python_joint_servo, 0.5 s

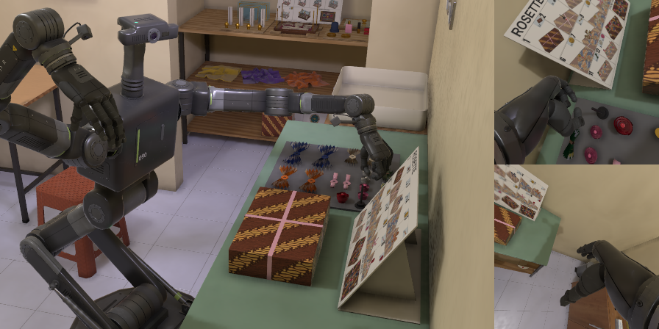R joints 19 125 29 73 120 -96 1, 353 -484 482, 0 0 -100, 100 0 0, 96, tips 15 -12 123, 21 106 124, 4 106 125, -13 107 122, -28 104 102. L joints 90 40 -64 56 85 -68 -20, 687 304 107, 0 0 -100, -85 53 0, 4, tips 17 -33 106, 18 -61 107, 6 -43 74, -10 -40 66, -22 -39 60. Torso joints 195. Base. Camera 1149 -1321 977, -43 78 -45, 87 49 1
right.servo_j([0.326, 2.180, 0.498, 1.270, 2.098, -1.680, 0.017])
right.gripper.move(0.096)
right.move_thumb(0.015, -0.012, 0.123)
right.move_index(0.021, 0.106, 0.124)
right.move_middle(0.004, 0.106, 0.125)
right.move_ring(-0.013, 0.107, 0.122)
right.move_little(-0.028, 0.104, 0.102)
left.servo_j([1.572, 0.699, -1.120, 0.985, 1.487, -1.191, -0.348])
left.gripper.move(0.004)
left.move_thumb(0.017, -0.033, 0.106)
left.move_index(0.018, -0.061, 0.107)
left.move_middle(0.006, -0.043, 0.074)
left.move_ring(-0.010, -0.040, 0.066)
left.move_little(-0.022, -0.039, 0.060)
torso.move(0.195)
base.move(0.000, 0.000, 0.000)

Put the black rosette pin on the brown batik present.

left.servo_j([1.528, 0.724, -1.090, 1.039, 1.546, -1.216, -0.471])
left.gripper.move(0.005)
left.move_index(0.018, -0.062, 0.108)
left.move_middle(0.006, -0.044, 0.074)
left.move_ring(-0.010, -0.040, 0.067)
left.move_little(-0.021, -0.039, 0.060)
